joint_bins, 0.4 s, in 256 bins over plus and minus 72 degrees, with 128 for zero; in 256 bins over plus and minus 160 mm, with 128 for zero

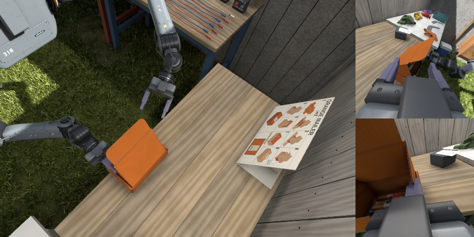R joints 17 17 -50 96 48 -28 14, 626 -120 100, 99 -6 -13, -6 -100 -3, 2. L joints 101 50 -120 91 -1 33 92, 618 120 255, 26 -89 -37, -94 -33 13, 77. Torso joints 364. Base. Camera 884 -201 1025, -20 41 -89, 79 61 10

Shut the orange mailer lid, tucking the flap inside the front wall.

128 128 128 128 128 128 128 1 119 97 138 86 129 168 127 221 128 128 128 128
